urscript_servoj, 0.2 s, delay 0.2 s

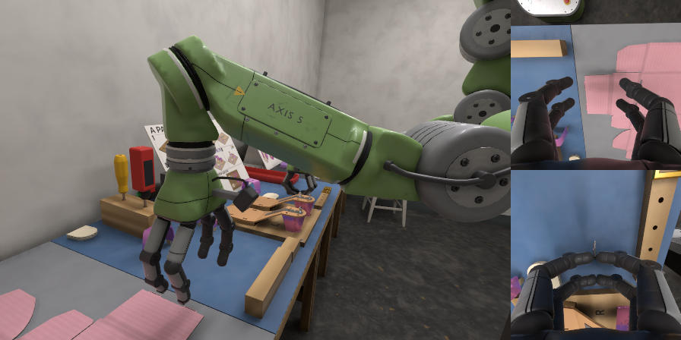R joints 12 -5 46 63 133 130 -57, 500 -288 21, 0 0 -100, -100 5 0, 3, tips 18 -10 131, 18 9 131, -18 7 130, -18 -7 130. L joints 17 -12 71 53 59 -146 -51, 488 323 115, 0 -1 -100, 4 100 -1, 68, tips 19 42 147, 18 -42 147, -18 -42 146, -18 42 147. Torso joints 720. Base. Camera 287 579 347, 39 -88 -26, -91 -42 4
servoj([0.2149, -0.0892, 0.7973, 1.1058, 2.3197, 2.2757, -0.9931]) # right
rq_move(249) # right
set_thumb([0.018, -0.010, 0.131]) # right
set_index([0.018, 0.009, 0.131]) # right
set_middle([-0.018, 0.007, 0.130]) # right
set_ring([-0.018, -0.007, 0.130]) # right
servoj([0.3040, -0.2066, 1.2341, 0.9293, 1.0317, -2.5509, -0.8867]) # left
rq_move(118) # left
set_thumb([0.019, 0.042, 0.147]) # left
set_index([0.018, -0.042, 0.147]) # left
set_middle([-0.018, -0.042, 0.146]) # left
set_ring([-0.018, 0.042, 0.147]) # left
set_torso([0.720])
set_base([0.000, 0.000, 0.0000])

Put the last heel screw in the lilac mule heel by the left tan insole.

servoj([0.2148, -0.0921, 0.8091, 1.1046, 2.3097, 2.2907, -1.0035]) # right
rq_move(255) # right
set_thumb([0.018, -0.009, 0.130]) # right
set_index([0.018, 0.006, 0.129]) # right
set_middle([-0.018, 0.005, 0.129]) # right
set_ring([-0.018, -0.006, 0.129]) # right
set_middle([-0.018, -0.042, 0.147]) # left
set_base([0.000, 0.000, 0.0003])
